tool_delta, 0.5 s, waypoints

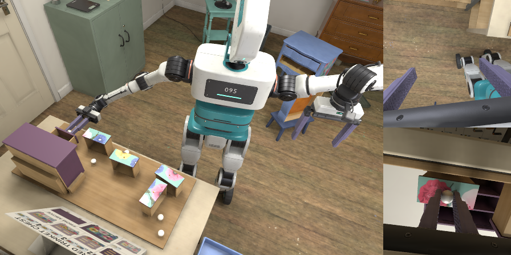R -535 1036 823, -41 -1 -91, 91 0 -41, 23. L 476 639 532, 0 100 0, -99 0 16, 128. Base. Camera 1106, 6 75 65, 100 -8 0

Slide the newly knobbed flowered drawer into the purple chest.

R500500516500500500477 L500500500 B500500500
